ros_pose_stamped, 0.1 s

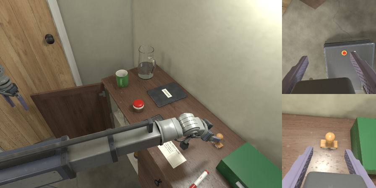R 495 -814 947, 49 -51 -71, -72 -70 0, 60. L 460 169 878, 0 0 -100, 0 -100 0, 80. Camera 18 -635 1567, 70 19 -69, 26 -97 0
right_pose: {position: {x: 0.4953, y: -0.8135, z: 0.9474}, orientation: {x: 0.851, y: -0.360, z: 0.353, w: 0.150}}
right_gripper: {position: 0.0600}
left_pose: {position: {x: 0.4595, y: 0.1694, z: 0.8782}, orientation: {x: -1.000, y: 0.000, z: 0.000, w: 0.001}}
left_gripper: {position: 0.0800}

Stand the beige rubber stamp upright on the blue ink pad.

right_pose: {position: {x: 0.4954, y: -0.8141, z: 0.9188}, orientation: {x: 0.851, y: -0.361, z: 0.352, w: 0.149}}
left_pose: {position: {x: 0.4594, y: 0.1688, z: 0.8499}, orientation: {x: -1.000, y: 0.000, z: 0.000, w: 0.000}}
